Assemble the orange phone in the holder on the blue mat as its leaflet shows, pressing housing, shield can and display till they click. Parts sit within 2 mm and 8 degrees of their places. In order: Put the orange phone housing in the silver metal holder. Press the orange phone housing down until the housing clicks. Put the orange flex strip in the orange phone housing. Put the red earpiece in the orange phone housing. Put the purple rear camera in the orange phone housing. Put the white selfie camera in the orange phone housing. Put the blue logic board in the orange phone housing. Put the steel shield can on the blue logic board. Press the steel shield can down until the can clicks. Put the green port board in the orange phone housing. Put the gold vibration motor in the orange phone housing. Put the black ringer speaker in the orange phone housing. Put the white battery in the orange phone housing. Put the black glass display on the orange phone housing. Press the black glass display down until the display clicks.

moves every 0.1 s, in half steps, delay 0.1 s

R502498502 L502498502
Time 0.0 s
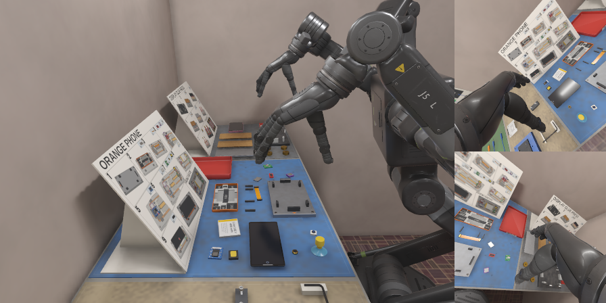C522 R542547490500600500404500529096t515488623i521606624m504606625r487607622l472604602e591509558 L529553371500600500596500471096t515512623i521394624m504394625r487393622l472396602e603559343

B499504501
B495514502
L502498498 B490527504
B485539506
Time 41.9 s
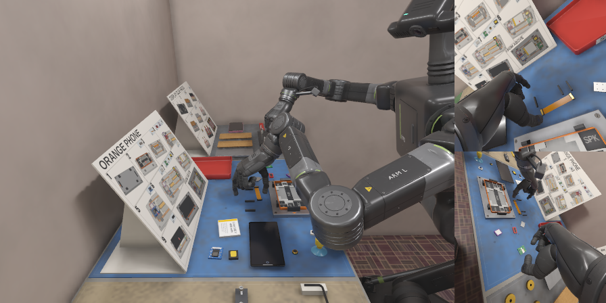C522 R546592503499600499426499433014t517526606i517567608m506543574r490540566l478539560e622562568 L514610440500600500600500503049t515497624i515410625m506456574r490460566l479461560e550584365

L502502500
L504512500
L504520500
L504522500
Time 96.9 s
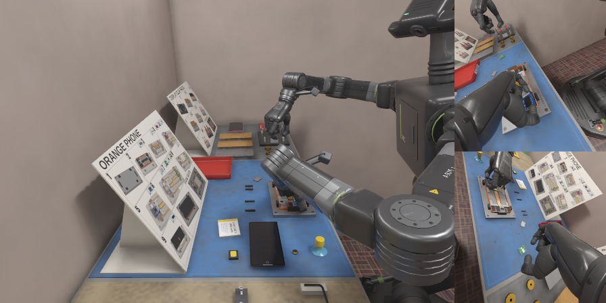C522 R546592503500600500426500433015t518526606i517568608m507544574r490540566l479539559e622558568 L549614426531595502493504400020t518477607i517430608m506455563r489457556l478458551e563570331

Lt500499500i500502500
L500498500t500501500i499499500
Lt500502500
Lt499503500i499497500
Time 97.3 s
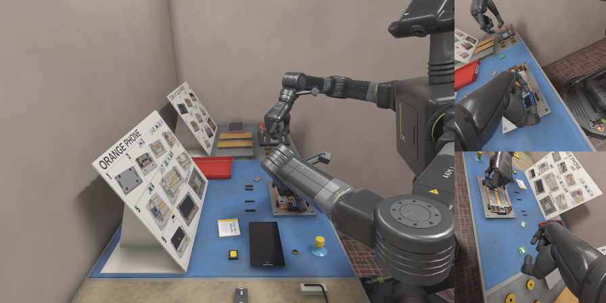C522 R546592503500600500426500433015t518526606i517568608m507544574r490540566l479539559e622558568 L549614426531595502493504400020t518478607i517430608m506455563r489457556l478458551e563570331

Li500497500
hold
L502498500t500501500
Lt500501500
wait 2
R489500484t499498500i499502500 L502484498t499498500i500504500m500501512r501503510l501503509
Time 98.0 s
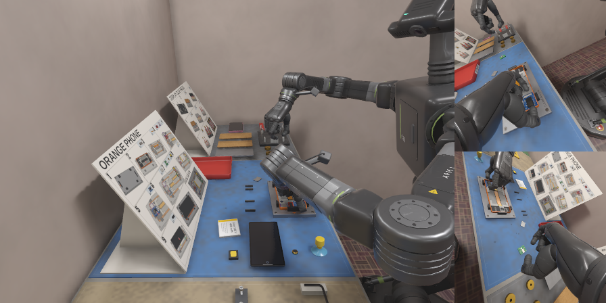C522 R546592503500600500426500433015t518526606i517568608m507544574r490540566l479539559e622558568 L549614426531595502493505400025t517481607i517427608m506455563r489457556l478458551e563570331

R477504469500498502500 L500470492t499495500i500506500
R459512448500492502500 L497450472500494504500
R447520432500488500500i500501500e426506461 L494442450500486506500t500496500r500500503
R440530423500484500500e416508450 L491440432498474510500t501497499i500501499
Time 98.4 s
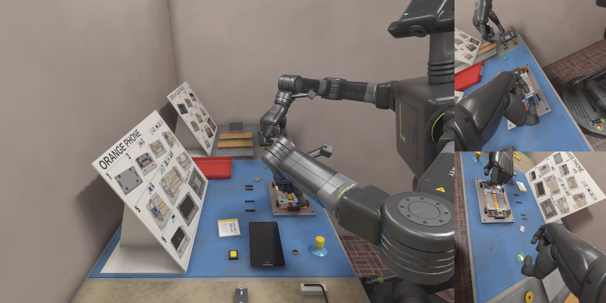C522 R540594496500600500428500430018t517524606i517570608m507544574r490540566l479539559e616559565 L548607422530595503495504400017t516477607i517432608m506456574r490460565l479461560e564568330

R440538423500484500500 L488448422497464512500
R445548429500484502500 L488458418495456516500t500501500i500502499m500500499
R449556436500486502500 L488464418495454516500t500499500i501504499m500500497r500500498l500500498
R460560450500490502500 L490470418493452518500t500501500i500501500m500500499r499500500l500500499
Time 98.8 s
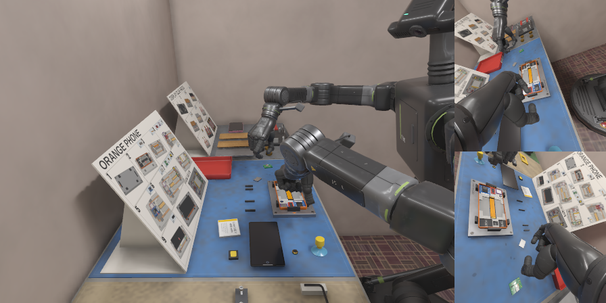C522 R528602480501600500436500423018t517524606i517570608m507544574r490540566l479539559e600562555 L545598407519598507520503402015t517475606i517433607m506456574r490460566l479461560e578561317

R472556465 L488474420491452516500t500499500i500499500m500500501r500500501
R485546481 L488478420489452517500l500500501
R494532492 L488482424489454515500
R500514498 L491486430490462510500
